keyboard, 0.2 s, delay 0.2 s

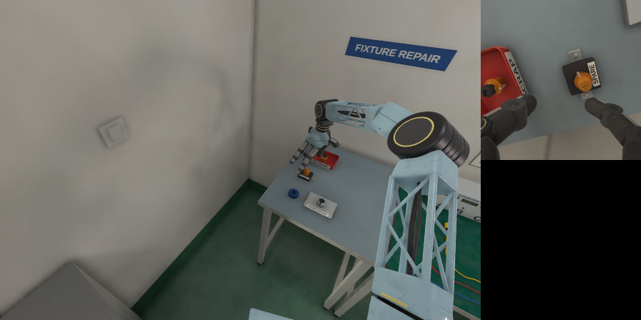R 379 726 834, 2 100 3, -83 3 -56, 61, tips 0 -43 176, 30 124 157, 0 41 178, -30 124 157. Camera 838, 0 67 74, 100 0 0

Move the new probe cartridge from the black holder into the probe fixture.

> a5 f11 s4 q3
